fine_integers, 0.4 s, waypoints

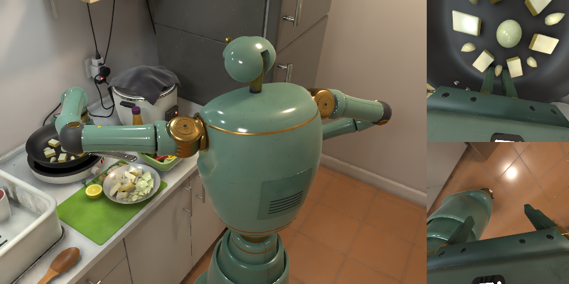R 182 -321 711, 0 0 -100, 0 -100 0, 110. L 460 508 937, 0 0 -100, 94 -34 0, 17. Base. Camera -798 551 1869, 71 -33 -61, -41 -91 1
18190,-32061,71086,31414,-9,-10,11000,46017,50788,93682,-25724,-17980,38,1654,0,0,0

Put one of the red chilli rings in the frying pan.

18156,-32044,71128,31414,-9,-4,11000,45606,49876,97682,-25806,-17800,38,1654,-1,47,-7
